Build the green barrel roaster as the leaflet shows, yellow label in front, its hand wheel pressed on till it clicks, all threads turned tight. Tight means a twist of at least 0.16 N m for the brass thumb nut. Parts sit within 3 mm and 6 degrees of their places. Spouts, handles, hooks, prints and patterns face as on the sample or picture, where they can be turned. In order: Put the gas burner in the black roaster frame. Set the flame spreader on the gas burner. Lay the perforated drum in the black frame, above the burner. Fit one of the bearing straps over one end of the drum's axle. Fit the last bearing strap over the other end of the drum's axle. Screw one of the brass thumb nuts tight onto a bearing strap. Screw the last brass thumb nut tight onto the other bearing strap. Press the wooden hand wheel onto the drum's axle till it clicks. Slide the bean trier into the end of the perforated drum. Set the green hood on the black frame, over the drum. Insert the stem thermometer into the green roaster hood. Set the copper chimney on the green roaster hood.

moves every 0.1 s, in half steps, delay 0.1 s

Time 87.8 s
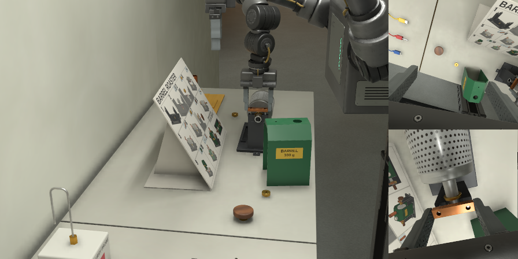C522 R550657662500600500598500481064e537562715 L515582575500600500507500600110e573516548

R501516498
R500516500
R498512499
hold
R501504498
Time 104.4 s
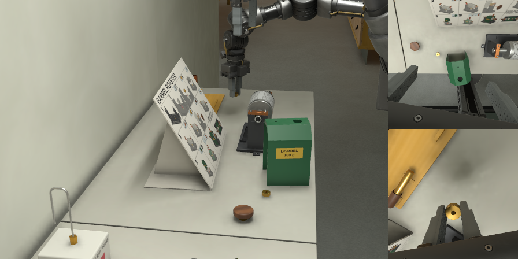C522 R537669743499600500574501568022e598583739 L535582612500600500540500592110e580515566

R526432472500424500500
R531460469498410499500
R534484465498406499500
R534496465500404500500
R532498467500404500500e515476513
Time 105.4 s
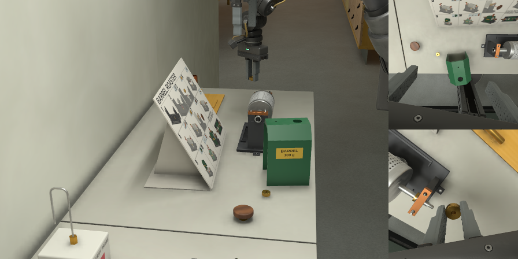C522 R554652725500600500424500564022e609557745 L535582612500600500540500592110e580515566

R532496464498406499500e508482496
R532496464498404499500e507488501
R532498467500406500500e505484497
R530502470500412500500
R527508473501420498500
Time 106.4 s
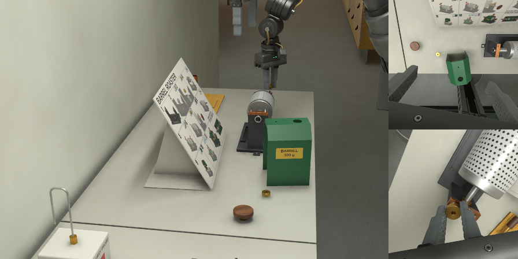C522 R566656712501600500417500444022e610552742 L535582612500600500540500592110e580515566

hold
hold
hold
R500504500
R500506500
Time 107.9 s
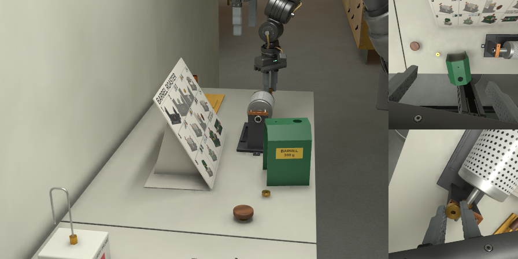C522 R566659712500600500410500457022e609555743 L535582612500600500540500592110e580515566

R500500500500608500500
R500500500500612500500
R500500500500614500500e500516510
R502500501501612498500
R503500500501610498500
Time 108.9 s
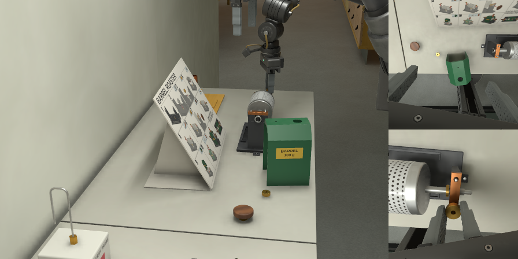C522 R566659712501600500499500600022e608566750 L535582612500600500540500592110e581515566

R501500498500610500500e500504503
R501500498501612498500e498498496
R501500498501612498500e498504499
R501500498500612500500e500496497
R501500498500612500500
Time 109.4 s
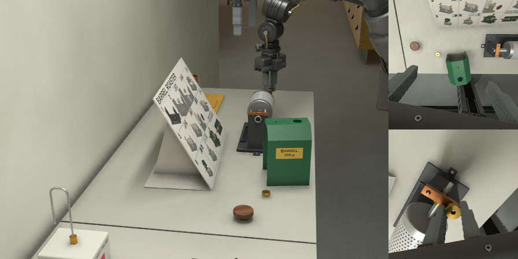C522 R566659712500600500592500540022e608567751 L535582612500600500540500592110e581515566

R501500498501610498500e498500499
R501500498501612498500e498496496
R501500498501614498500
R501500498500614500500e500498497
R501500498500614500500
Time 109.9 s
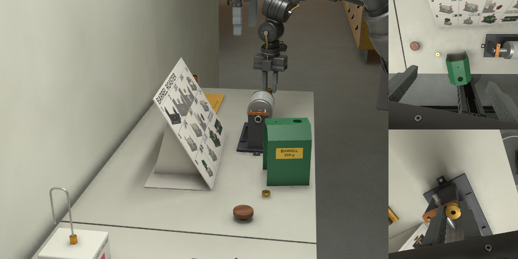C522 R566659712500600500580500440022e608567751 L535582612500600500540500592110e580515566

R501500498500612500500e500500500
R500500497500612500500e500496497
R500500497500614500500
R500500497500604500500e497514503
R500500500500564500500
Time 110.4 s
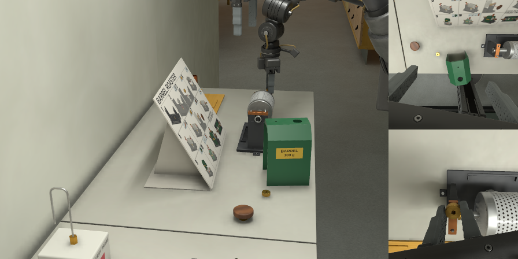C522 R566659712501600500497500400022e608568751 L535582612500600500540500592110e581516566

hold
hold
R500500500500500500500
R500500500500500500510
R500500500500500500508
hold
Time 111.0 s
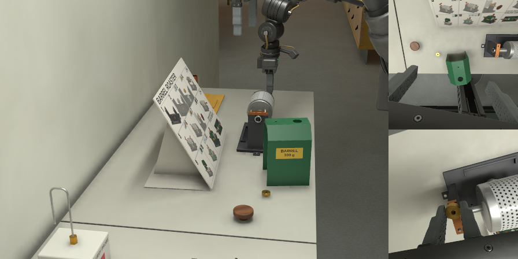C522 R566659712501600500478500402022e608569751 L535582612500600500540500592110e581515566

hold
R500500500500492500500
R500498500500452500500
R500498500500408500500
R500498500500386500500e502476491
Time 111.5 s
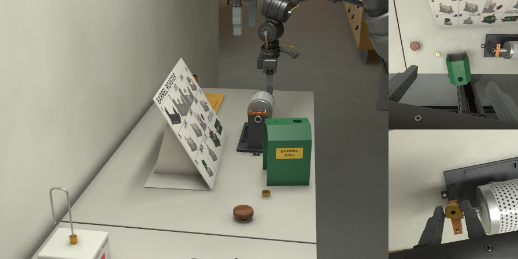C522 R566659712501600500503500400030e608568750 L535582612500600500540500592110e581515566

R500498500500382500500
R500498500500384500500
R500500500500382500500e503476490
R500500500499382502500
R500500500498386499500e503476487
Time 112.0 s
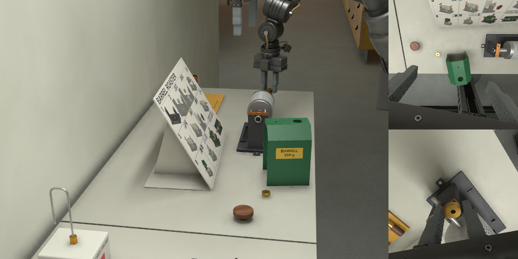C522 R566659712501600500586500449030e608563748 L535582612500600500540500592110e580515566

R503500500498382499500
R500498500500382500500
R500500500500384500500e501476483
R500500500499384502500e502486491
R500500500499384502500
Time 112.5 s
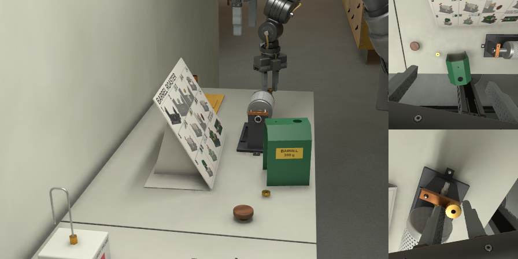C522 R566659712501600500578499562030e609556744 L535582612500600500540500592110e581515566

R500498500500384500500e500496497
R500498500500384500500e499502502
R500500500500384500500
R500500500499384502500e500502503
R500500500498384499500
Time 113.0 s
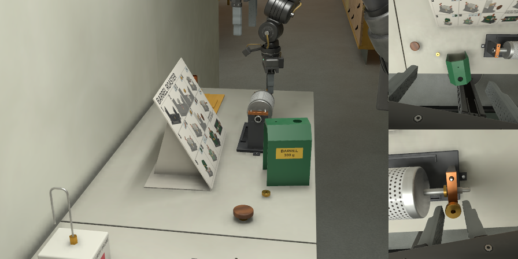C522 R566659712501600500491500600030e609555743 L535582612500600500540500592110e581515566

R502500501498384499500e500504503
R500498500499382502500
R500500500499382502500e500504503
R500500500500384500500
R500502500500384500500e499504502
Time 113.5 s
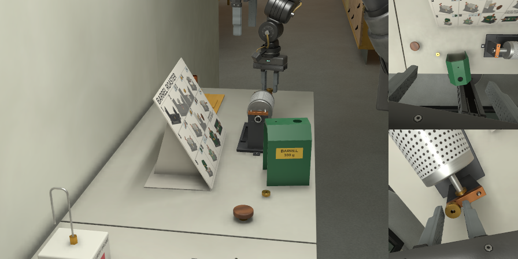C522 R566658712500600500407500537030e609556744 L535582612500600500540500592110e581515566

R500498500500384500500
R500500500500382500500
R500500500500392500489
R503500500500432500500
R503498500500476500500
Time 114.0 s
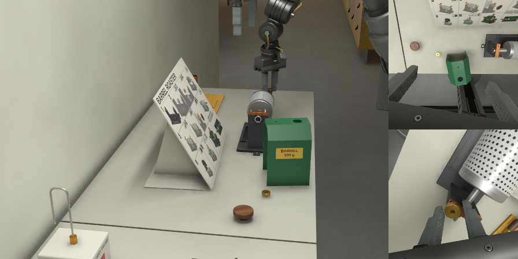C522 R566659712500600500428500431023e609553741 L535582612500600500540500592110e581515566

hold
R501498498500510500500
R501498498500552500496
R501498498500594500500
R501498498500614500500
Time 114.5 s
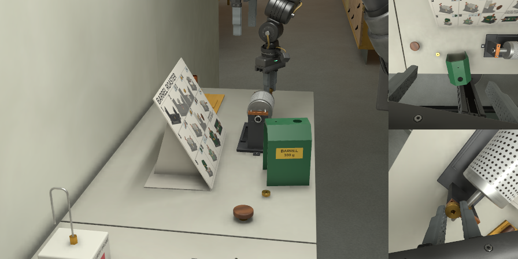C522 R566659712500600500420500440022e609554742 L535582612500600500540500592110e581515566

R501498498500620500500
R501498498500618500500
R501498498500618500500
R500498500500616500500e498518512
R500498500500618500500
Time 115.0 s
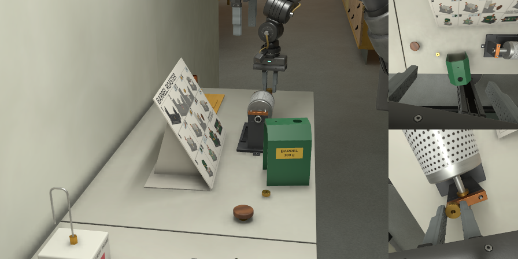C522 R566659712501600500416501554022e608561747 L535582612500600500540500592110e581515566

R500498500500618500500
R500498500500620500500
R500498500500616500500
R500498500501616498500e499516507
R500498500501620498500e498504499
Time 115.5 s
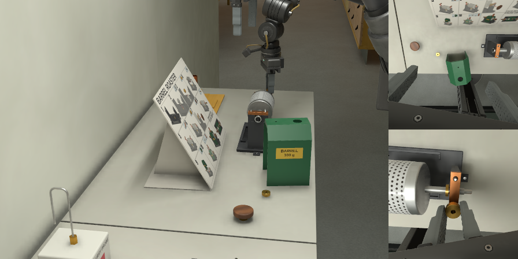C522 R566659712500600500500500600022e608567751 L535582612500600500540500592110e580515566

R500498500503618500500e500496497
R500498500503618500500e498500499
R500498500503616500500e500494497
R500498500500618500500
R500498500500618500500e500498497
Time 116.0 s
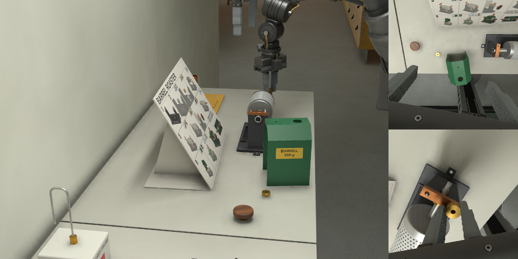C522 R566659712500600500590500543022e608567751 L535582612500600500540500592110e580515566

R500498500501620498500e499492494
R500498500501618498500e498498496
R500498500501620498500e500496497
R500498500500618500500
R500498500500618500500e500498500
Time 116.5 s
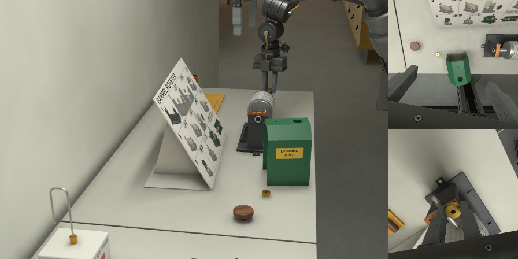C522 R566659712501600500578499437022e608567750 L535582612500600500540500592110e581515566

R500498500500618500500e500494497
R500498500500620500500
R500498500500612500500
R500498500501570498500
hold
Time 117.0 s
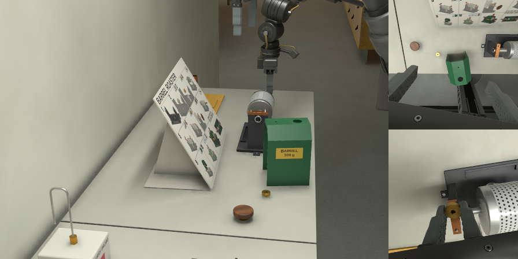C522 R566659712500600500479500402022e608570752 L535582612500600500540500592110e581515566

hold
hold
R501498498500500500510
R501498498500500500508
hold
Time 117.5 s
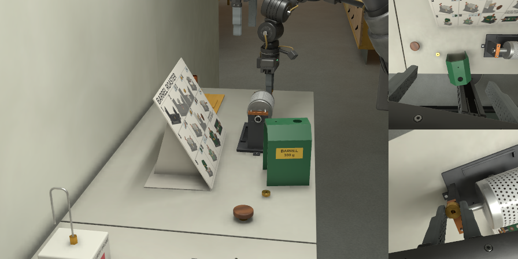C522 R566659712501600500469500405032e608570752 L535582612500600500540500592110e581515566

hold
R502500501500474500500e501488496
R502500501500426500500
R500500500500394500500
R500500500499384502500e502480491
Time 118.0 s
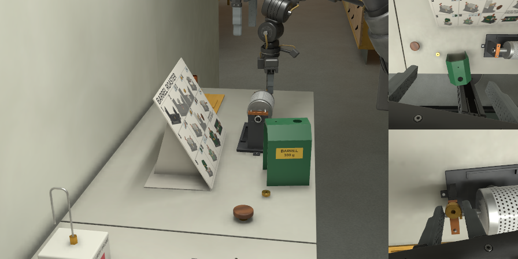C522 R566659712501600500516500401030e608568750 L535582612500600500540500592110e581515566

R500500500499384502500
R500500500500384500500
R500500500500382500500e500476487
R500500500500384500500
R500498500500384500500
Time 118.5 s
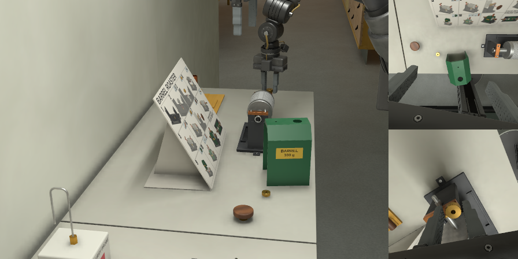C522 R566659712500600500592500460030e608563748 L535582612500600500540500592110e581515566

R503500500500382500500e501476483
R500500500500384500500
R500498500500384500500
R500498500497382500500
R500500500497382500500e501494498
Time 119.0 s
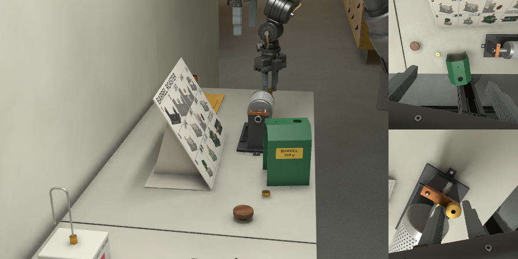C522 R566659712501600500577499564030e609557744 L535582612500600500540500592110e581515566

R500500500500382500500e500500500
R500500500500382500500e500502500
R500500500500382500500e500502503
R500498500499384502500
R500500500499384502500e501496498
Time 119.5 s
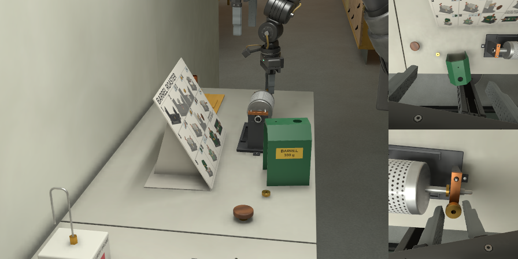C522 R566659712501600500477500597030e609556744 L535582612500600500540500592110e581515566

R500500500500384500500e500504503
R502500501500384500500
R500500500500384500500e500502503
R500498500500382500500
R500500500498382499500e500502503
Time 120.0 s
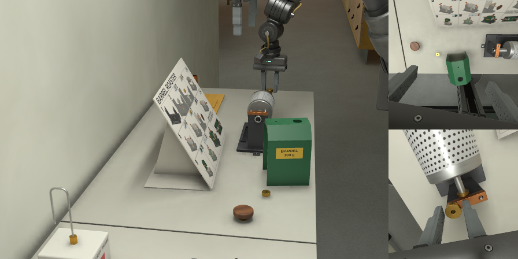C522 R566659712500600500401500512030e609556743 L535582612500600500540500592110e581515566

R500500500498382499500
R500500500500382500500
R500498500500410500489
R501500498500458500500
hold
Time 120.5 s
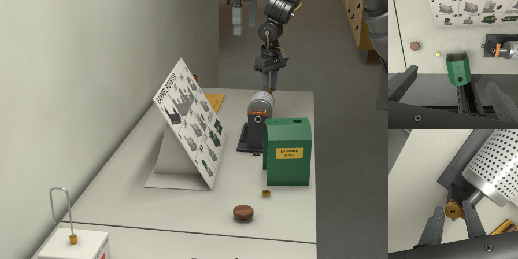C522 R566659712501600500425501434025e609554742 L535582612500600500540500592110e580515566

hold
R500500500500528500500
R500500500500574500496
R500500500500606500500
R500500500500616500500
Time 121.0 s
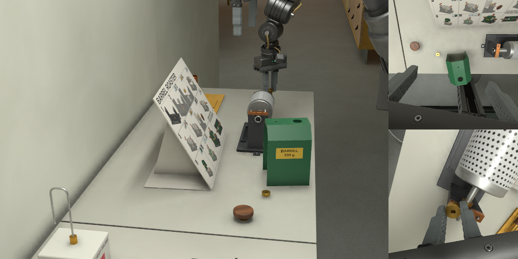C522 R566659712501600500407501464022e609555743 L535582612500600500540500592110e580515566

R500500500500616500500
R500500500500620500500
R500500500500618500500e500518513
R500500500500618500500
R500500500502618501500
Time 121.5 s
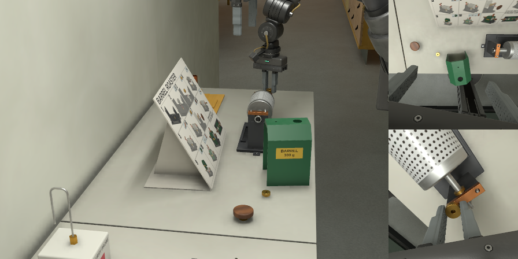C522 R566659712501600500426501567022e608561747 L535582612500600500540500592110e580515566

R500500500502618501500
R500500500500618500500
R500500500500618500500e498518506
R500500500501618498500
R500500500501616498500e500500500
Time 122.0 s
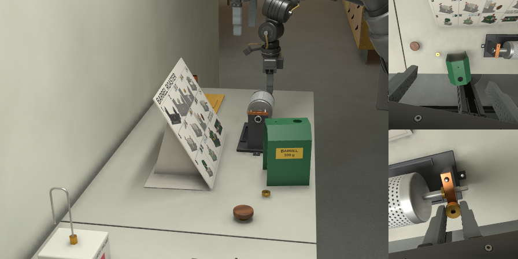C522 R566659712500600500538500592022e608568751 L535582612500600500540500592110e581515566

R500500500500618500500
R500500500503620500500e499492494
R500500500501618498500e499492494
R500500500500616500500e500500500
R500500500500616500500e500498500
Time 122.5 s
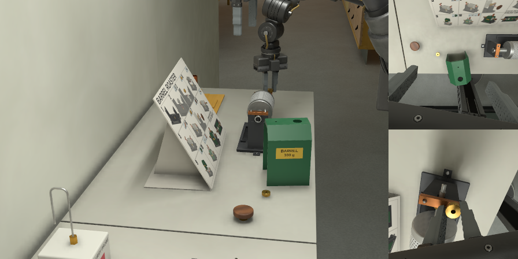C522 R566659712500600500599500517022e608567750 L535582612500600500540500592110e581515566

R500500500501618498500
R500500500501616498500e500496497
R500500500500618500500
R500500500500618500500e502498501
R500500500500618500500e500494497
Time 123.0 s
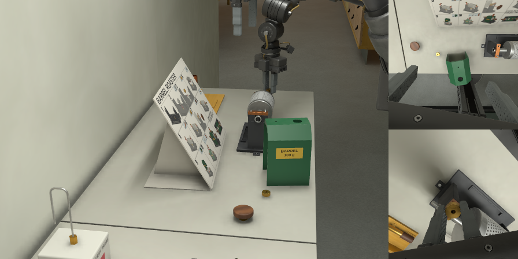C522 R566659712500600500559500419022e608568751 L535582612500600500540500592110e581515566

R500500500500618500500
R500500500501618498500
R500500500501590498500e497514503
R500500500500542500500
hold
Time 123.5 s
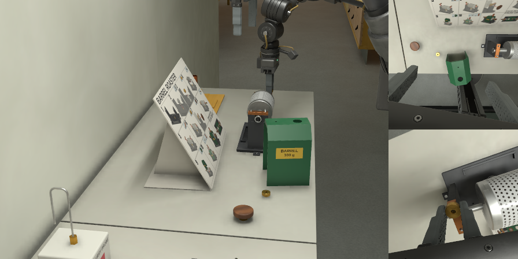C522 R566659712501600500467500406022e608570751 L535582612500600500540500592110e580515566

hold
hold
R500500500500500500510
R500500500500500500508
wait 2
R500500500500474500500
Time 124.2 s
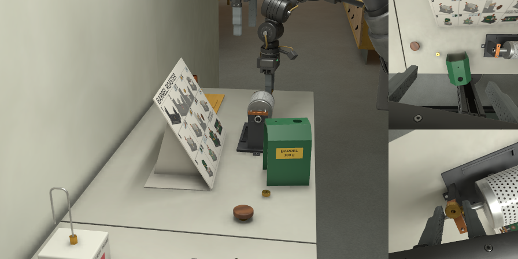C522 R566659712501600500467500406030e608570751 L535582612500600500540500592110e580515566

R501500498500428500500
R501500498500396500500e502478491
R500500500499384502500
R500498500499382502500
R502498501500384500500e502476488
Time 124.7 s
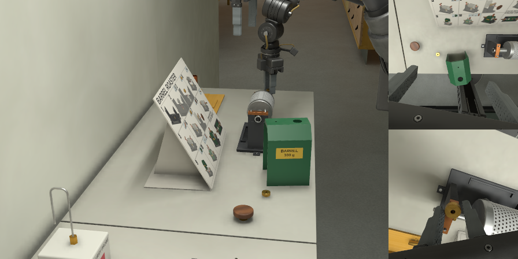C522 R566659712500600500545500411030e608567750 L535582612500600500540500592110e581515566

R502500501500384500500
R500500500500384500500
R500500500500384500500e501476486
R500500500500382500500
R500498500500384500500
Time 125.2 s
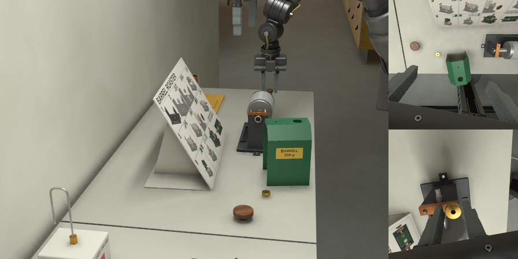C522 R566659712501600500600499500030e608561747 L535582612500600500540500592110e581515566

R501498498500382500500e501476486
R500500500499382502500
R500500500498384499500e501494496
R500500500498384499500
R500500500499382502500e500502503
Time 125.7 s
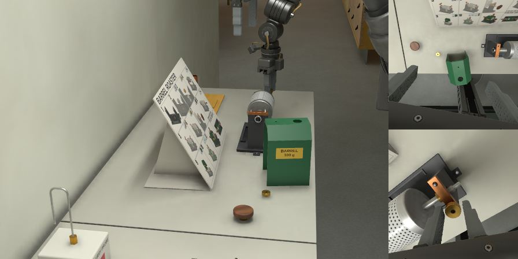C522 R566659712501600500544500590030e609556744 L535582612500600500540500592110e580515566

R500498500499384502500
R500500500500382500500e500504503
R500500500500384500500
R500500500500384500500e500504503
R500498500500382500500
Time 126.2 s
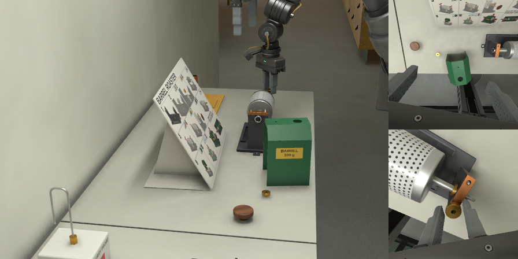C522 R566659712501600500440500580030e609556743 L535582612500600500540500592110e581516566

R500500500500384500500e500500503
R500500500499384502500
R500500500498384499500e500502503
R500500500498382499500
R500500500500382500500
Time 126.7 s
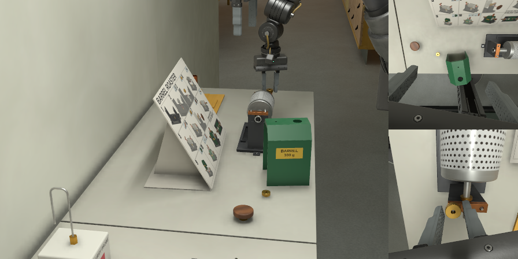C522 R566659712501600500402501482030e609556744 L535582612500600500540500592110e580515566

R500498500500408500489
R501500498500458500500
hold
hold
R500500500500526500500
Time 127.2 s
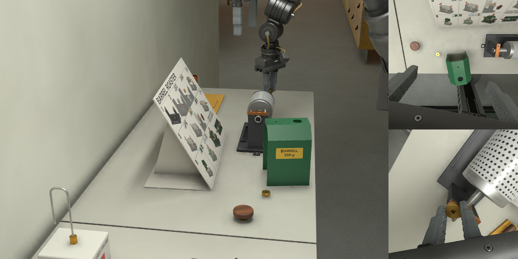C522 R566659712500600500424501435022e609554742 L535582612500600500540500592110e580515566

R500500500500574500496
R500500500500606500500
R500500500500614500500
R500500500500616500500
R500500500500618500500
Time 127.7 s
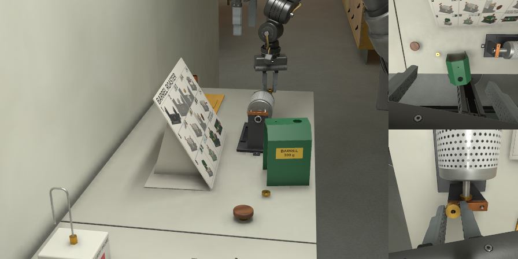C522 R566659712501600500400501509022e609558745 L535582612500600500540500592110e581515566

R500500500500618500500
R500500500500618500500e500518510
R500500500500618500500
R500500500502616501500
R500500500502616501500
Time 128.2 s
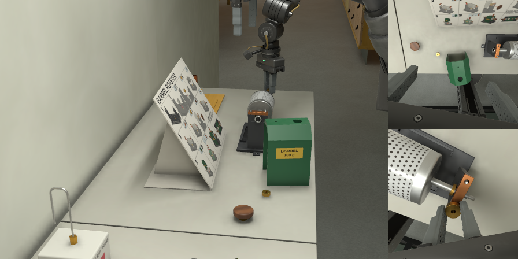C522 R566659712500600500476500597022e608565750 L535582612500600500540500592110e581516566

R500500500500616500500
R500500500500616500500e499506502
R500500500500618500500e500494497
R500500500501616498500
R500500500501616498500e498498496
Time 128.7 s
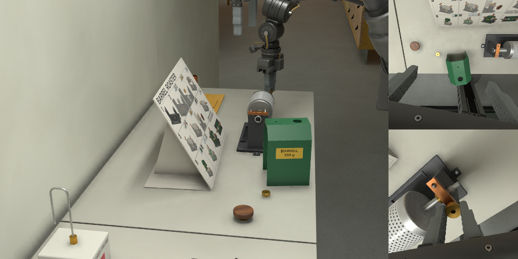C522 R566659712500600500568500574022e608567751 L535582612500600500540500592110e581515566

R500500500500618500500
R500500500500618500500e500496497
R500500500501618498500e500494497
R500500500501618498500
R500500500500618500500e500496497
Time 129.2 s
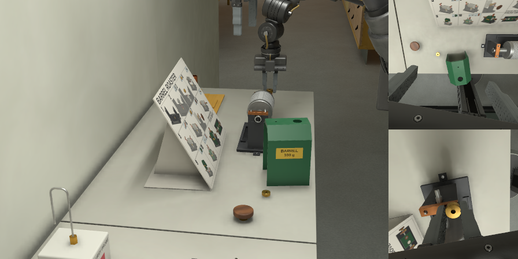C522 R566659712501600500593499463024e608568751 L535582612500600500540500592110e581515566

R500500500500620500500
R500500500501618498500e500500500
R502500501501618498494e498498496
R500500500500620500500
R500500500500616500500e501514508
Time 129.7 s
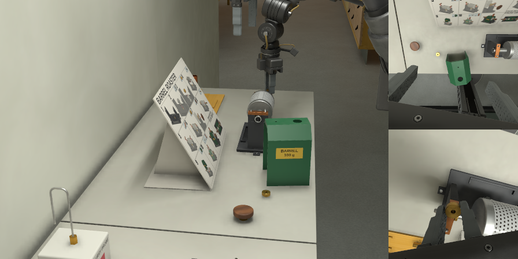C522 R566659712500600500508500400024e608569751 L535582612500600500540500592110e581515566

R503500500500592500500
R503500500500544500500
hold
hold
hold
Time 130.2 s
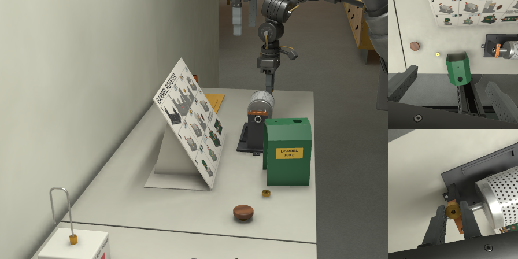C522 R566659712500600500467500406023e608570752 L535582612500600500540500592110e581515566

hold
hold
R500500500500500500510
R500500500500500500507
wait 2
R500500500500474500500
R500500500500428500500
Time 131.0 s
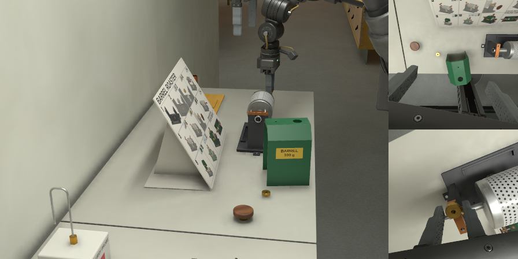C522 R566659712501600500467500406030e608570752 L535582612500600500540500592110e581515566

R500500500500396500500
R501500498500386500500e502476491
R500500500500386500500
R500500500500386500500
R500498500500386500500e502476488
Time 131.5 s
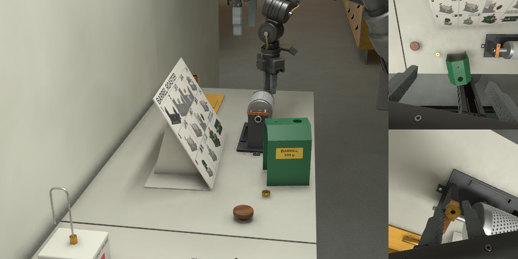C522 R566659712501600500553500415030e608566750 L535582612500600500540500592110e580515566

R500498500500384500500
R500500500498386499500
R500500500498384499500e503476487
R500500500499386502500
R500498500499386502500
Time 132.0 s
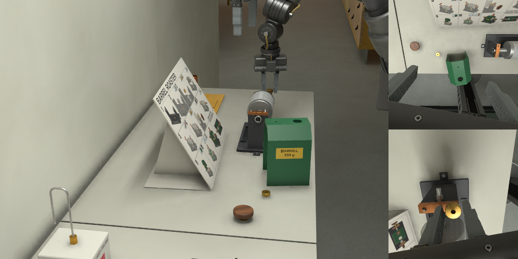C522 R566659712501600500600499508030e608560746 L535582612500600500540500592110e580515566

R501500498500386500500e501476483
R502500501500386500500e501490493
R500500500500384500500
R500500500499386502500e500502503
R500498500500384500500
